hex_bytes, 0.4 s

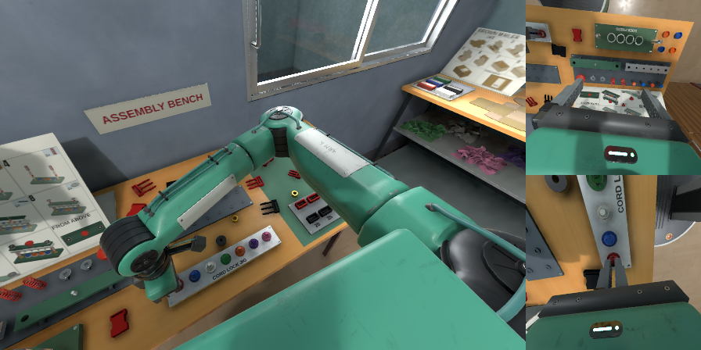R -209 524 136, 0 100 0, 50 0 -87, 7. L -501 284 55, 1 100 -1, -91 0 -42, 110. Base. Camera 570, 0 74 68, 100 0 0

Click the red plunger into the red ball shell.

7FB80482D800800800FFE800800800800800800000800800800
